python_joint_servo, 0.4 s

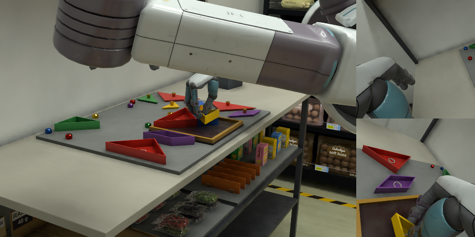R joints -26 62 54 127 84 -60 -14, 462 -510 80, 3 1 -100, 90 43 3, 0, tips 21 47 153, 34 66 155, 8 66 155. L joints 128 27 -79 122 70 -101 91, 597 -63 325, 0 0 -100, -100 0 0, 119, tips 22 14 152, 30 -130 154, 6 -130 154. Torso joints 444. Camera 280 1070 549, 15 -94 -30, -99 -17 2
right.servo_j([-0.460, 1.085, 0.937, 2.213, 1.465, -1.042, -0.251])
right.gripper.move(0.000)
right.move_thumb(0.021, 0.047, 0.153)
right.move_index(0.034, 0.066, 0.155)
right.move_middle(0.008, 0.066, 0.155)
left.servo_j([2.232, 0.467, -1.385, 2.130, 1.218, -1.755, 1.593])
left.gripper.move(0.119)
left.move_thumb(0.022, 0.014, 0.152)
left.move_index(0.030, -0.130, 0.154)
left.move_middle(0.006, -0.130, 0.154)
torso.move(0.444)

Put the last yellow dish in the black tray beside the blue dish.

right.servo_j([-0.460, 1.083, 0.897, 2.200, 1.449, -1.011, -0.266])
right.move_thumb(0.021, 0.058, 0.149)
right.move_index(0.033, 0.061, 0.153)
right.move_middle(0.008, 0.060, 0.152)
